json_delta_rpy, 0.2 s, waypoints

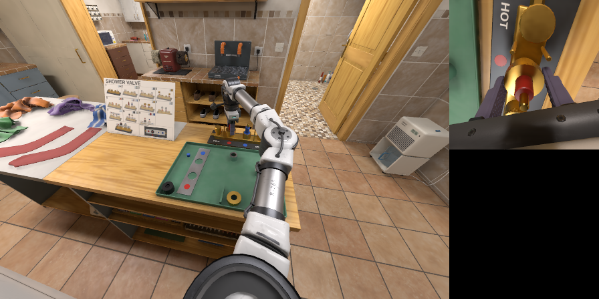R 897 154 931, 0 -2 -100, 90 43 0, 52. Base. Camera 251 21 1381, 72 19 -67, 25 -97 0

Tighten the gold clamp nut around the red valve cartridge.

{"arm": {"position": {"x": 0.6, "y": 1.0, "z": 0.0}, "rotation": {"roll": 1.3, "pitch": -0.4, "yaw": -29.0}, "grip": 0.38}, "base": {"forward": 0.1, "left": 0.1, "turn_left": 0.0}}
